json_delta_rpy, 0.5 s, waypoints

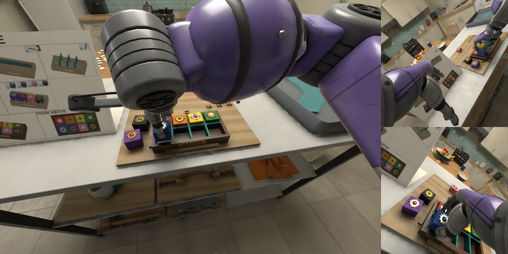R 455 24 88, 3 0 -100, 100 1 3, 40, tips 15 17 124, 23 72 126, 6 72 126, -10 42 56. L 363 363 274, 0 -1 -100, -91 42 0, 96, tips 15 12 123, 21 -106 124, 4 -106 125, -13 -107 122. Base. Head -10 46. Camera 205 -14 333, 68 -12 -72, -17 -99 0

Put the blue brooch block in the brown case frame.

{"right": {"position": {"x": 0.1, "y": 0.3, "z": -15.7}, "grip": 0.26, "thumb": {"thumb_x": 0.9, "thumb_y": 15.5, "thumb_z": -2.5}, "index": {"index_x": -0.8, "index_y": -7.3, "index_z": -1.3}, "middle": {"middle_x": -0.2, "middle_y": -8.3, "middle_z": -2.3}, "ring": {"ring_x": 0.0, "ring_y": -0.4, "ring_z": 0.7}}, "left": {"position": {"x": -0.1, "y": -0.2, "z": 0.2}, "rotation": {"roll": 0.1, "pitch": 0.0, "yaw": 0.4}}, "base": {"forward": -0.7, "left": 0.2, "turn_left": 0.0}}
